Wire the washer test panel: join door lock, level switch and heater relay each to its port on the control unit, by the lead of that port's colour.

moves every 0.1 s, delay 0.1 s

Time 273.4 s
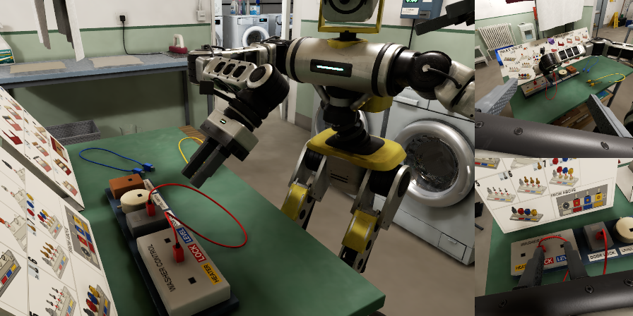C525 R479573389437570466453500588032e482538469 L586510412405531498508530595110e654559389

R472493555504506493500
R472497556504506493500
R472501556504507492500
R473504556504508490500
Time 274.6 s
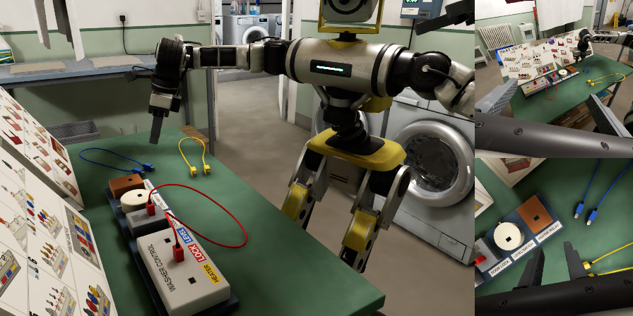C525 R448583458477597498491500600032e457541528 L586510412405531498508530595110e654559389

R487526534500517476500
R487524527498517476500
R487522520497517477500
R485519513495517477500
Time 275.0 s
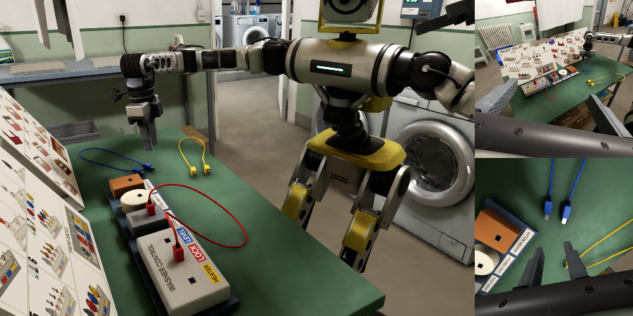C525 R442594472513599498517500599032e458546540 L586510412405531498508530595110e654559389

R483516507493517477500
R481513501492517478500
R482510498492516480500
R485508497492513484500
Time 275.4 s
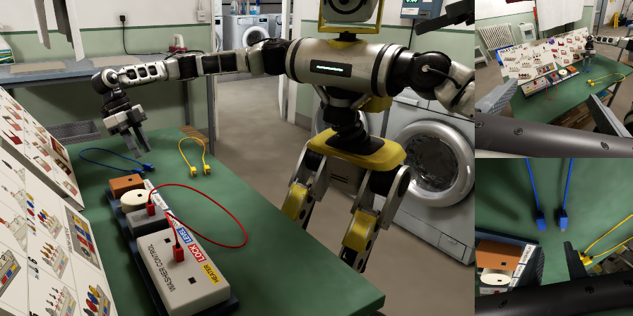C525 R434600474542589482541499591032e459550539 L586510412405531498508530595110e654559389

R489506498494509490500
R494502499497505495500
hold
hold
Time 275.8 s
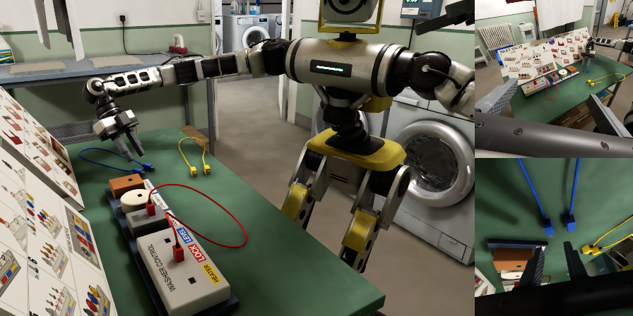C525 R431602473552580470551499586032e458553535 L586510412405531498508530595110e654559389

R500515499500499502500
R499528498500498502500
R499530498
R500522498
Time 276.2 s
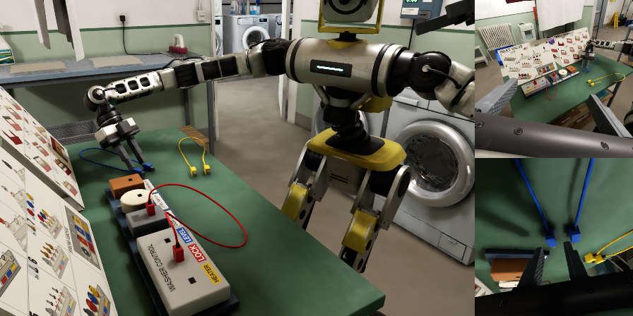C525 R430609473551581471549500587032e459555534 L586510412405531498508530595110e654559389

R500512500
hold
R500500500
R500500500500500500468
